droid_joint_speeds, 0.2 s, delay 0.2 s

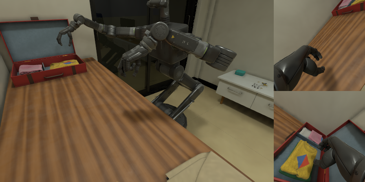R joints 95 53 -58 68 67 -67 14, 693 -416 200, 19 3 -98, 98 -2 19, 42, tips 15 19 124, 21 75 125, 4 76 125, -12 76 121, -28 77 109. L joints 98 72 -65 106 85 -70 15, 536 325 192, 10 -4 -99, -93 35 -10, 30, tips 15 -24 125, 24 -69 125, 6 -69 125, -10 -40 66, -21 -39 59. Torso joints 171. Base. Camera 839 884 471, -45 -74 -51, -85 52 0

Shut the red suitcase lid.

[-0.40, 0.44, 0.20, 0.60, -0.13, 0.58, 0.73, 0.54, 0.000, 0.000, 0.000, 0.000, 0.000, 0.000, 0.000, 0.000, 0.000, 0.000, 0.000, 0.000, 0.000, 0.000, 0.000, 0.00, 0.00, 0.00, -0.01, 0.00, 0.00, 0.00, 0.69, 0.000, 0.000, 0.000, 0.000, 0.000, 0.000, 0.000, 0.000, 0.000, 0.000, 0.000, 0.000, 0.000, 0.000, 0.000, 0.000, 0.000, 0.000, 0.00]
